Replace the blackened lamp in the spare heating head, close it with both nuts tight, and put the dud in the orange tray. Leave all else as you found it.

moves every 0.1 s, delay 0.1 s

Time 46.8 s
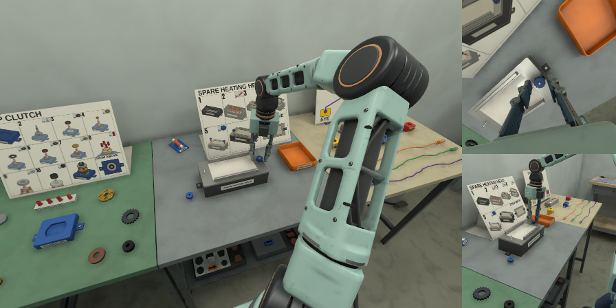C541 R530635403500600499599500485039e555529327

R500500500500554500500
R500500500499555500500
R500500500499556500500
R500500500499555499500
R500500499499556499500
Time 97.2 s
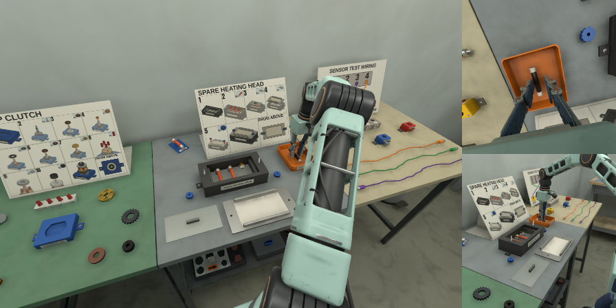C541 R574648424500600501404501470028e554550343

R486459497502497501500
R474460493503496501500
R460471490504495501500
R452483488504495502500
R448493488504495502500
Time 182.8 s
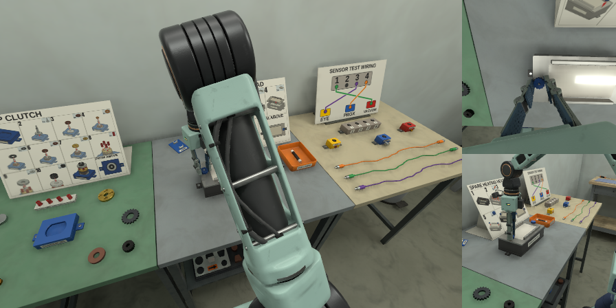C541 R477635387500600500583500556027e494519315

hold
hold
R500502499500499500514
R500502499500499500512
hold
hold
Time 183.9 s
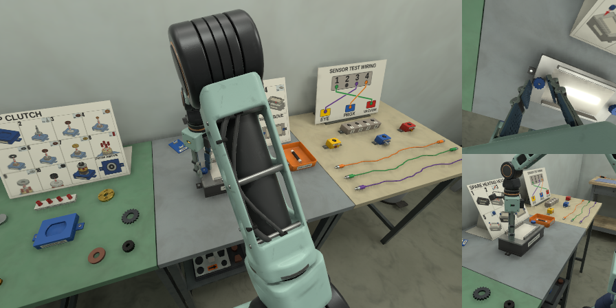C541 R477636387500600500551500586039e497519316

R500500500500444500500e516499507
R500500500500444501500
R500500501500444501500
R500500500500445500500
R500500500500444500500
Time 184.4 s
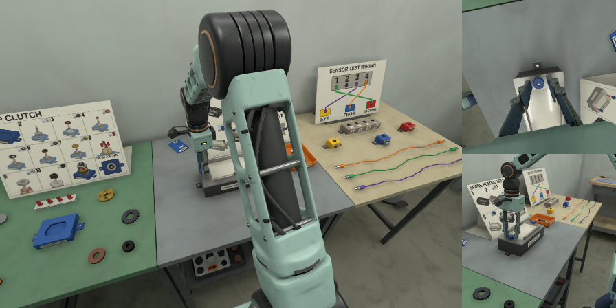C541 R477636387501600500451500587039e504518319

R500500500500444501500
R500500500500444501500
R500500500500444500500
R500500500500444500500
R500500501500444501500
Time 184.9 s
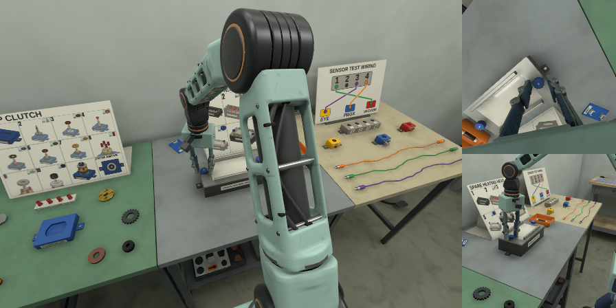C541 R477636387501600501400501501039e511519322

R500500500500444501500
R500500500500444500500e518505508
R500500500500445500500
R501500501500445501500
R500500500500444501500
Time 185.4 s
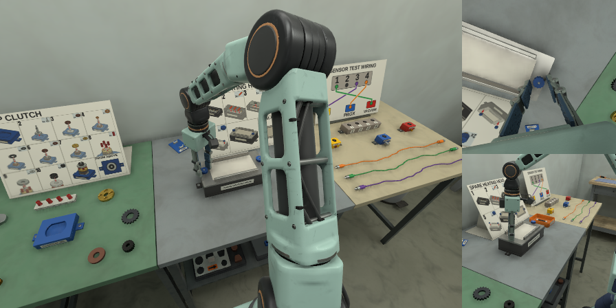C541 R477636387500600501450500414039e520520325

R500500500500445500500
R500500500500444500500
R500500500500444501500
R500500500500445501500
R500500500501445501500
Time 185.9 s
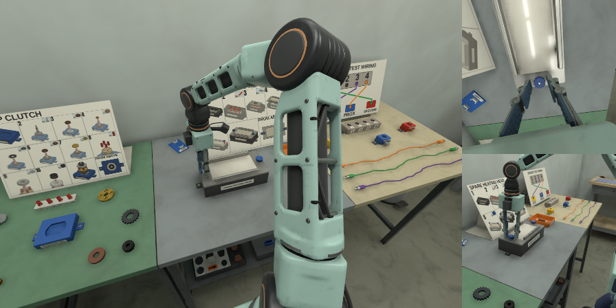C541 R477636387500600500549500413039e528524329

R500500500501444501500
R500500500500444501500e518513510
R500500500500445500500
R500500500501444500500
R500500500501445501500
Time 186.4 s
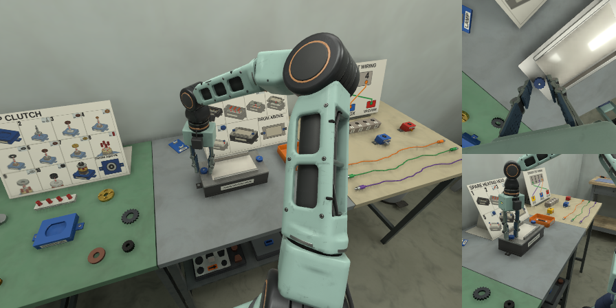C541 R477635387500600499600500500039e536530334

R500500500500447501500
R500500500500458500500
R500500500500471500500
R500501500500485500500
hold
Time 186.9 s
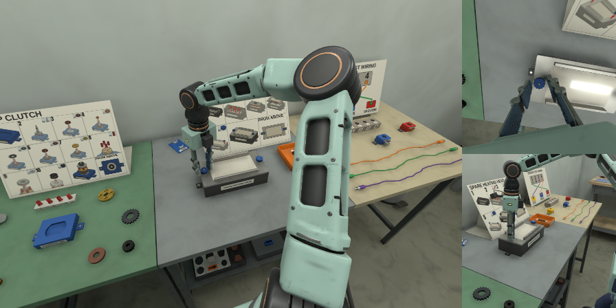C541 R477635387500600499572500569039e542535338

hold
R500500500500500500500
R500500500
R500500500500500500479
hold
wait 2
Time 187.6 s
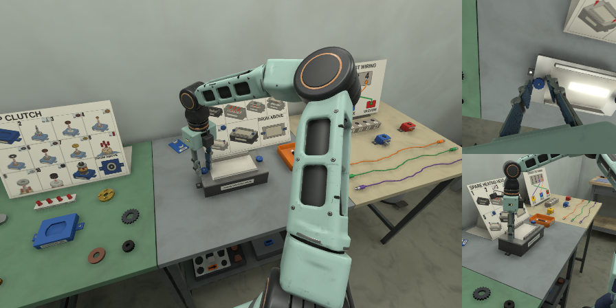C541 R477636387500600499571500571032e542536338

hold
hold
R500500500500504500500e502501501
R500500500500524500500e498496498
R500500500500544500500
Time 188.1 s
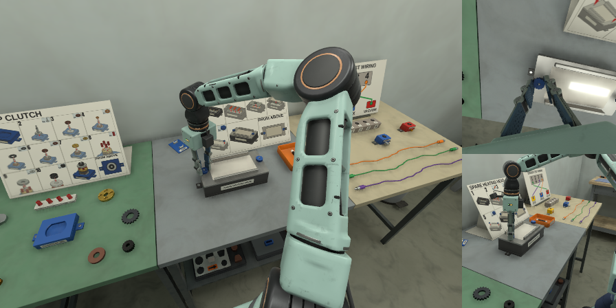C541 R477636387500600499572500569027e543536338

R500500500499553500500
R500500500499556499500
R499500499499555499500
R499500499500556499500
R498500499500555499500
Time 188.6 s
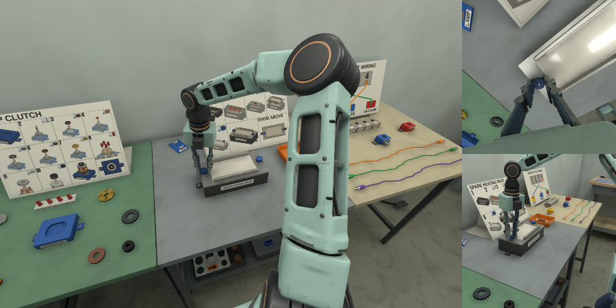C541 R477636387499600499600501492027e536529334

R498500499499556499500e485491493
R498500500499556499500
R497500500499556499500
R497500500499555499500
R497500500499556500500
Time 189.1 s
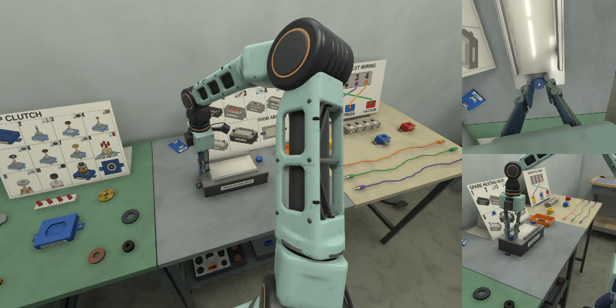C541 R477636387499600501533501406027e528523329

R497500501499556500500
R497500501499556500500
R497500501500555500500
R497500501500556500500e486497495
R497500502500555500500
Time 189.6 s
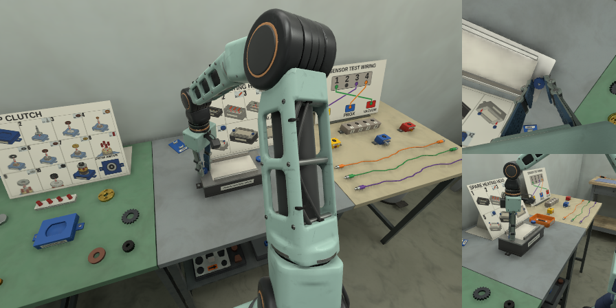C541 R477636387500600501435500424027e519520325

R498500502500556500500
R498500502500556499500
R498500502500556499500
R499500502500556499500
R499500502500556499500
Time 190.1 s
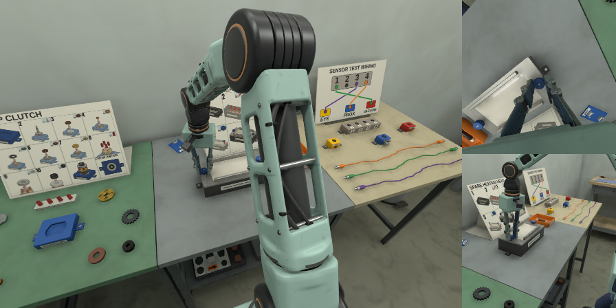C541 R477636386500600500402500518027e511519322

R499500502500556499500
R500500502500555498500e487501496
R500500501500555498500
R500500501500555499500
R500500501499556499500
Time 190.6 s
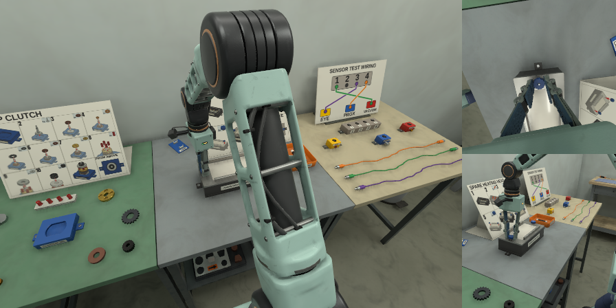C541 R477636387500600500466500594027e504518319

R500500500499556499500
R500500500499555499500
R500500500499554499500
R500500499500543499500
R500500499500529500500
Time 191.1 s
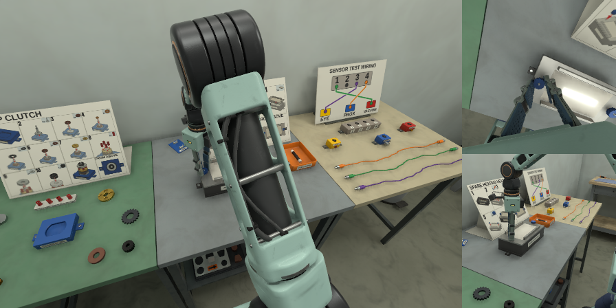C541 R477636387500600499564500577027e496519316

R500500499500515500500
hold
hold
R500500499500500500514
R500500499500500500512
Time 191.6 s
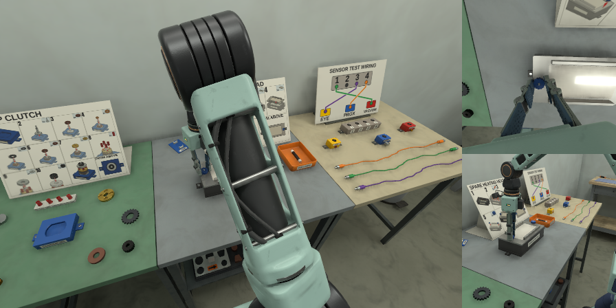C541 R477636387500600500583500556027e494519315

hold
hold
R500500500500496500500
R500500500500477500500
R500500500500456500500e513499506
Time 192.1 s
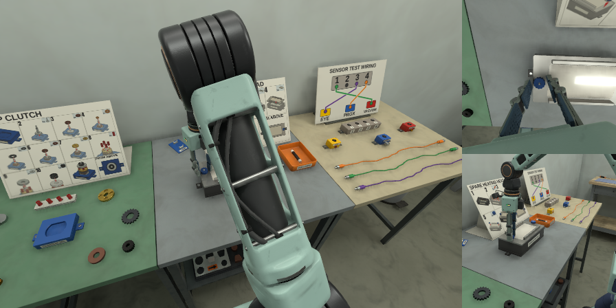C541 R477636387500600500581500558039e494519315

R500500500500445500500
R501500500500444500500
R500500500500444500500
R500500500500444501500
R500500501500444501500
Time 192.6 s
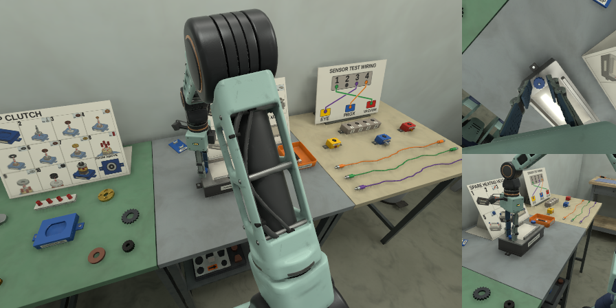C541 R477636387501600500501500600039e501518318

R500500500500444501500
R500500500500443500500
R500500500500445500500
R500500500500444501500e517501507
R500500500500444501500
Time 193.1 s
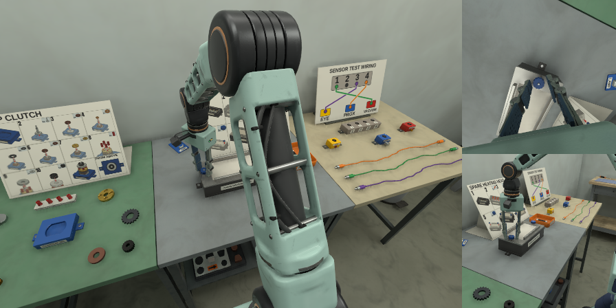C541 R477636387501600501414500551039e508518320

R500500501500445500500
R499500500500445500500
R500500500500444501500
R501500500500444501500
R500500500500445500500
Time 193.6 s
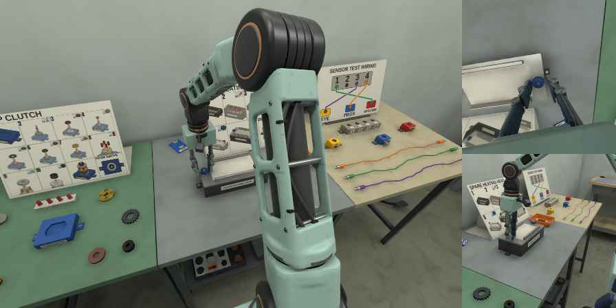C541 R477636387500600501413500450039e516519324

R499500500500444500500
R500500500500445501500e518506509
R501500500500445501500
R501500500501444501500
R499500500501443501500
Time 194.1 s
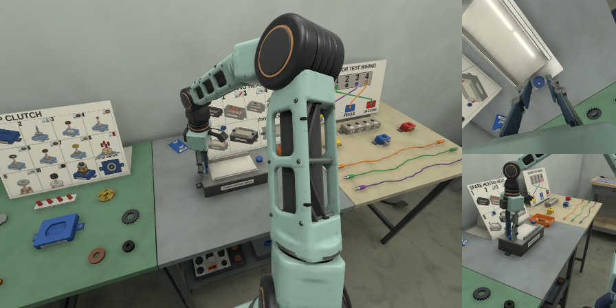C541 R477636387499600500488500401039e525522328

R500499500500445500500
R500500500500445500500
R500500501500444501500e518513510
R500500500500444501500
R500500500501444501500
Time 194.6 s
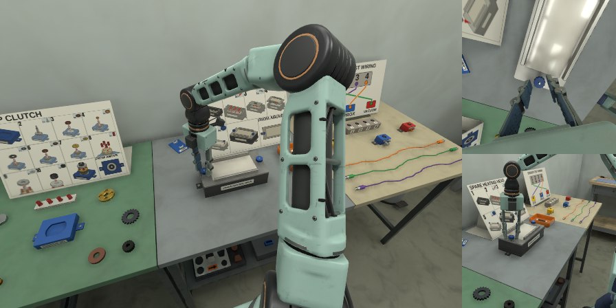C541 R477636387499600499586500449039e533527332

R500500500501443501500
R500500500500444500500
R500500501500446500500
R500501500501458500500
R501500500501471501500e510509505
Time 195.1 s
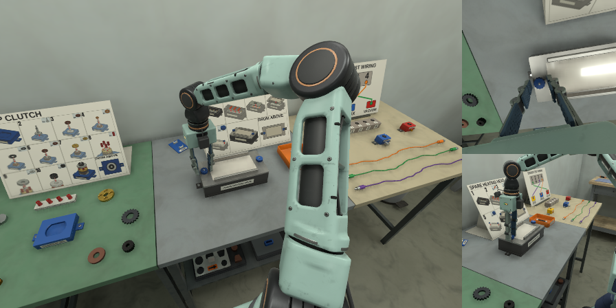C541 R477635387500600499588500548039e541534337

R500500499500485501500
R500500500499495500500
hold
hold
R500500500500500500479
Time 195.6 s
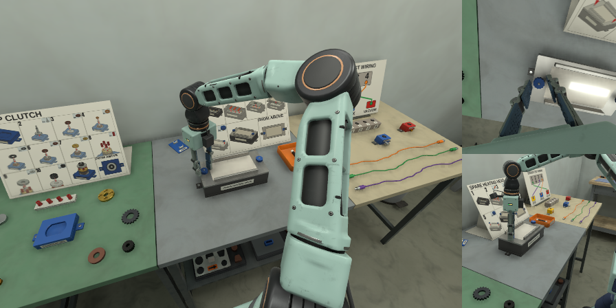C541 R477636387500600499571501571039e543537338

hold
hold
hold
hold
hold
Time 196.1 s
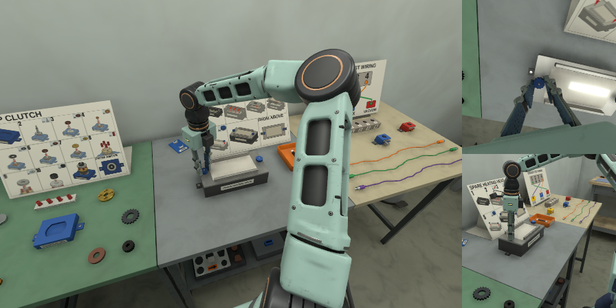C541 R477636387500600499571501571027e543537338

R500500500500504500500
R500500500500523500500
R500500500500544500500
R500501500500554499500
R499501500500556499500
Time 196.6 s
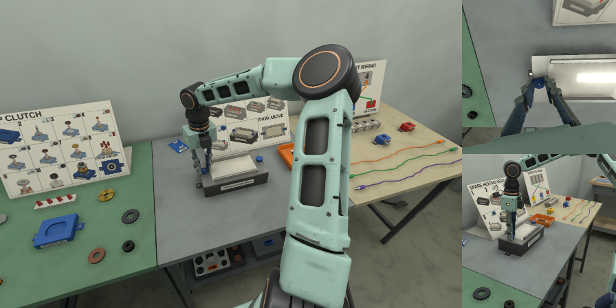C541 R477636387500600499590501543026e541534337

R499501499499556499500
R499501499499555499500e486489493
R499501499499556499500
R498501499499556499500
R498501500499556499500
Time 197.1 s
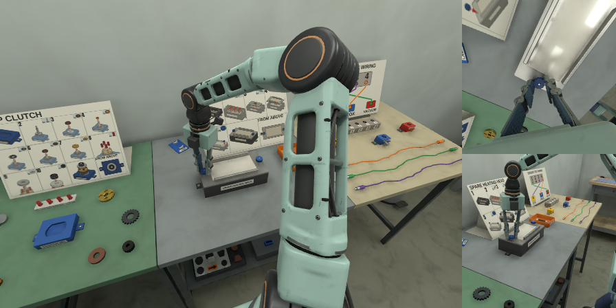C541 R477636387499600500583501444026e533527332

R498501500499556499500
R497501500499556499500
R497501500499555499500e484495494
R497501500499555499500
R497502501499556499500
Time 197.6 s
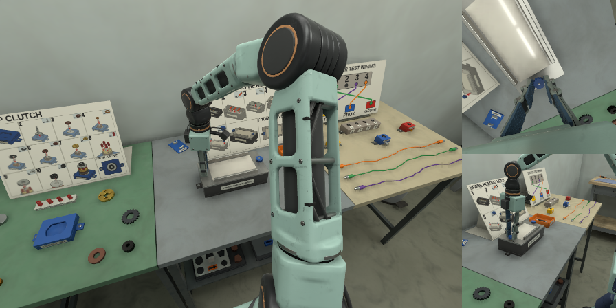C541 R477636387499600501492500400026e524522327

R497502501500556500500
R497502501500556500500
R498502501500556500500
R498502502500555500500
R498502502500555499500e487500497
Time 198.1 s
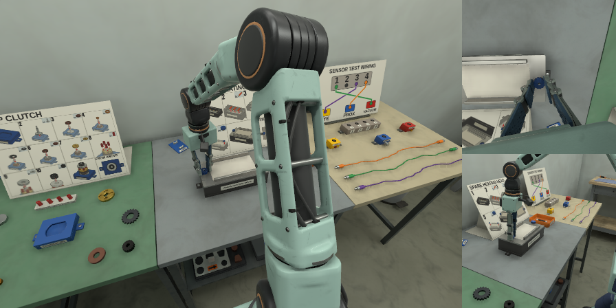C541 R477636387500600501409500458026e515519323

R498502502500556499500
R499502502500556500500
R499502502500556499500
R499502502500556499500
R500502501500556499500
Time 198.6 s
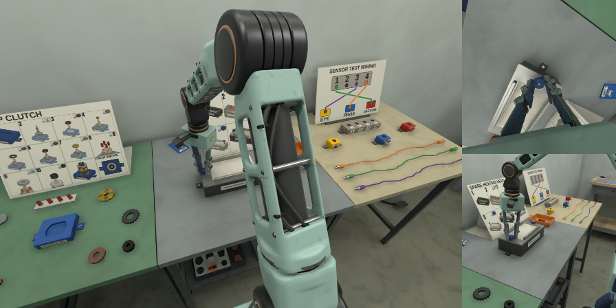C541 R477635387500600500418500557026e508518321

R500502501500555499500
R500502501500556499500
R500502501500556499500
R500502500499556499500
R500502500499556499500e488503497
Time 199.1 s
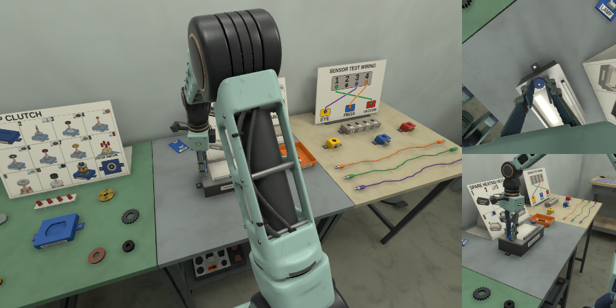C541 R477635387500600500508500600026e501518317

R500502500499553499500
R500502499499543499500
R500502499499531499500
R500502499500517499500
hold
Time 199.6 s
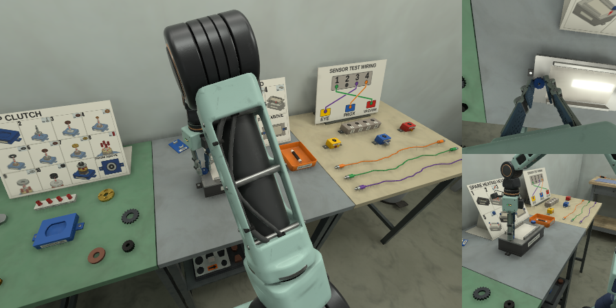C541 R477635387500600500579500561026e495519315

hold
R500502499499501500518
hold
hold
hold
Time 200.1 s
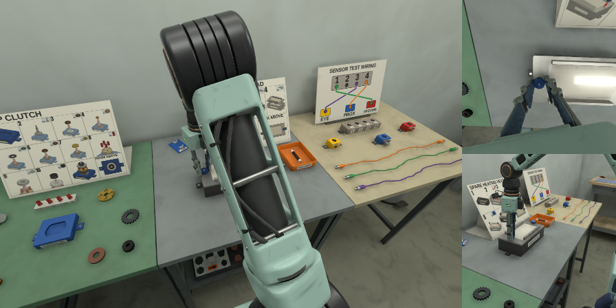C541 R477636387500600499582500557032e495519315

hold
hold
R500499500
R500495500
R500488500
R501476498500499500500
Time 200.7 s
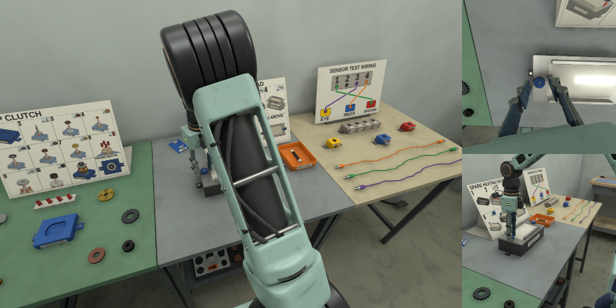C541 R477634387500600499583500556044e495519315

R502467494500498500500
R506461485500497500500
R510462474500496500500
R515470464500496500500
R518478457499496500500
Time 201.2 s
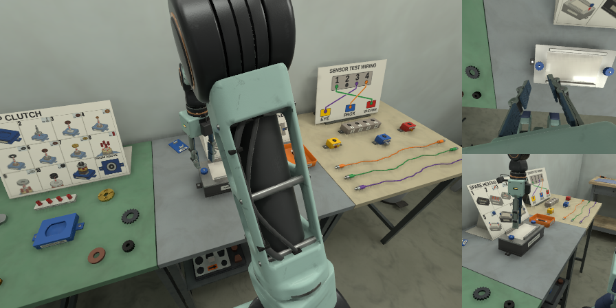C541 R480616378500600500580500561044e501511304

R518487455499496499500
R517492457499496499500
R514496466499497500500
R511499475499498500500
R506500486
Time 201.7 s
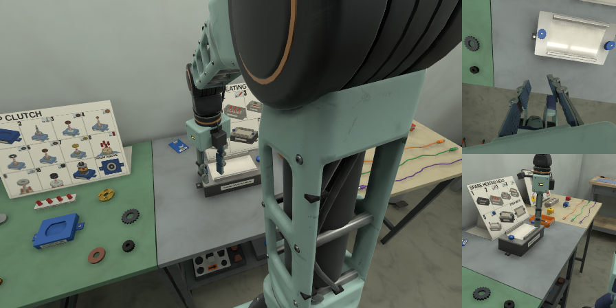C541 R489611357499600500575500566044e514501285

R502500493
hold
hold
hold
hold
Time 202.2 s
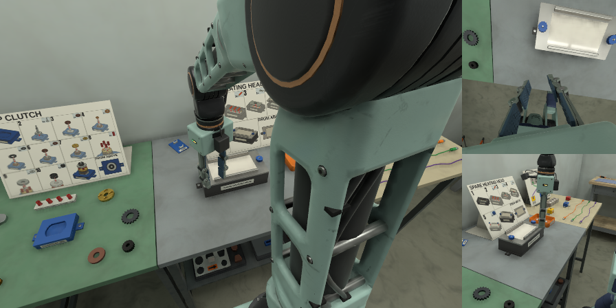C541 R490611354500600500575500566044e516501281

hold
hold
hold
hold
hold
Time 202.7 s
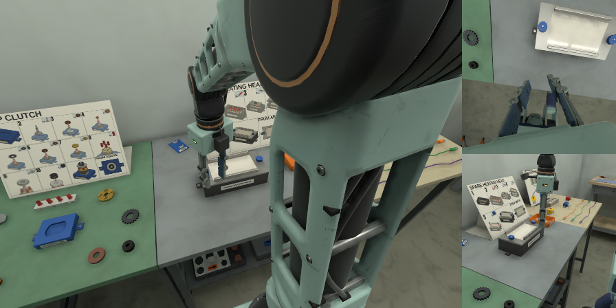C541 R490611354500600499575500566044e516501282

hold
hold
hold
hold
hold
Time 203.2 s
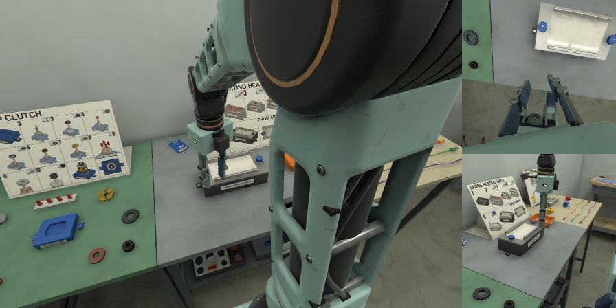C541 R490611354500600499575500566044e516501282

done
